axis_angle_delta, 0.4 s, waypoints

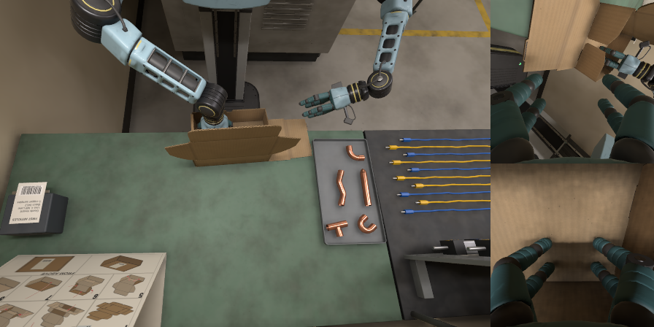R 471 -45 17, 0 0 -100, 6 -100 0, 50, tips 19 -33 131, 19 33 131, -19 33 131, -19 -32 131. L 409 268 83, 5 -83 -55, 37 -49 79, 74, tips 19 45 131, 19 -45 132, -19 -45 131, -19 44 131. Base. Camera 829 -11 795, -31 8 -95, 5 100 6

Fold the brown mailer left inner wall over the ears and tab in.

right position: 0.0 0.0 -0.9; rotation: 0.63 -0.77 0.03 0.1; gripper: 5.0; thumb: 0.0 0.0 0.0; index: 0.0 0.0 0.0; middle: 0.0 0.0 0.0; ring: 0.0 0.0 0.0
left position: -2.2 2.7 -1.1; rotation: 0.23 -0.87 -0.43 26.8; gripper: 7.4; thumb: 0.1 0.1 0.0; index: 0.0 0.0 0.0; middle: 0.0 0.0 0.0
base: 0.0 0.0 0.0
